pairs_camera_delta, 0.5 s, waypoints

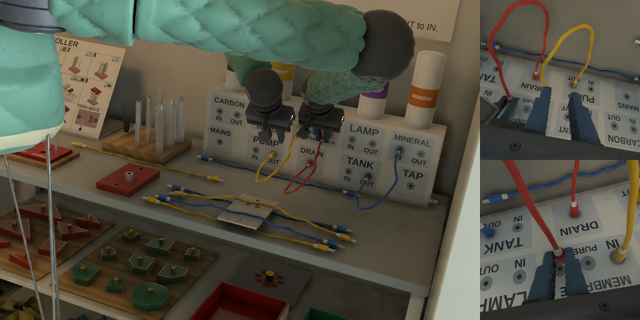R 226 -63 1682, 16 51 84, -92 -22 31, 12. L 90 -60 1580, 17 51 84, -92 -22 32, 23. Base. Camera 1535, 9 -93 -37

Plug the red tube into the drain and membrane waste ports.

R: position x=+10 y=-4 z=+3 rotation rx=-0.8 ry=-0.2 rz=+0.1 grip=-12 | L: position x=+0 y=+0 z=+0 | base forward=+0 left=+0 turn_left=+0.0
